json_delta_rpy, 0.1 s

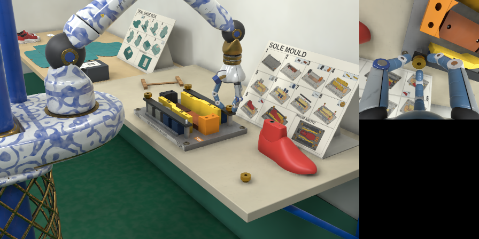R 569 -111 915, -1 0 -100, 16 99 0, 38, tips 0 -27 146, 24 14 147, -23 14 146. Base. Camera -317 -1254 1487, 47 79 -40, 85 -52 -1

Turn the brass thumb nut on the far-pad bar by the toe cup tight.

{"arm": {"rotation": {"roll": 0.0, "pitch": 0.0, "yaw": 11.5}}}
